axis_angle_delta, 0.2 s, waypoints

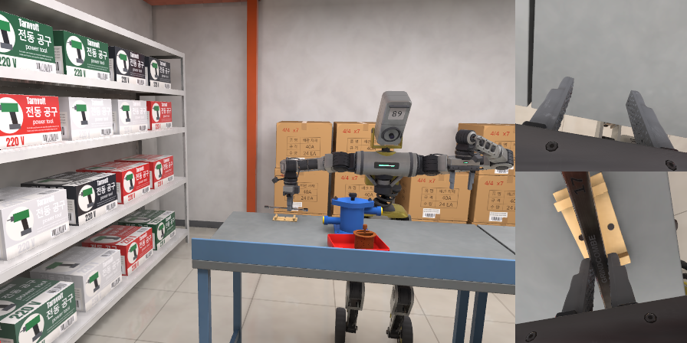R 276 -461 901, 0 0 -100, -100 8 0, 16. L 358 271 1066, 0 0 -100, 7 -100 0, 60. Base. Camera 2009 -240 1384, -96 -21 -17, -22 98 1

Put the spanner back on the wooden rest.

right position: -0.3 -0.1 -1.7; rotation: -0.03 -0.02 1.00 6.3; gripper: 0.0
left position: 0.0 0.0 0.0; rotation: -0.93 0.38 0.03 0.1
base: 0.0 0.0 0.0
